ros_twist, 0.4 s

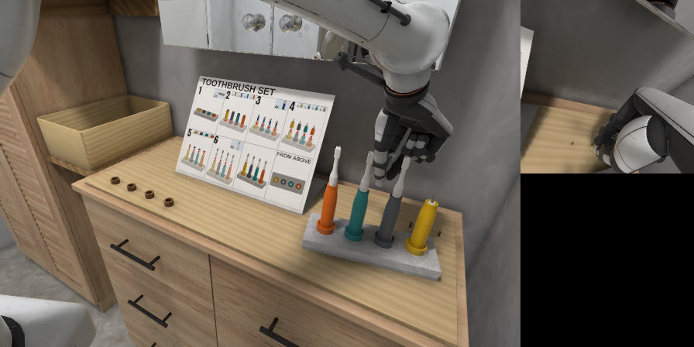R 501 -604 159, 2 11 -99, 67 -74 -7, 0, tips 21 55 176, 33 69 178, 9 78 178, -15 61 80, -31 59 73. Camera -77 -392 455, 87 9 -49, 11 -99 2

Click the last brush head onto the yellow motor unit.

twist: {linear: {x: -0.060, y: -0.064, z: 0.043}, angular: {x: -0.05, y: -0.02, z: -0.66}}
gripper: {position: 0.000}
thumb: {thumb_x: 0.002, thumb_y: 0.003, thumb_z: 0.000}
index: {index_x: 0.002, index_y: 0.004, index_z: 0.000}
middle: {middle_x: 0.000, middle_y: 0.000, middle_z: 0.000}
ring: {ring_x: 0.000, ring_y: 0.000, ring_z: 0.000}
little: {little_x: 0.000, little_y: 0.000, little_z: 0.000}
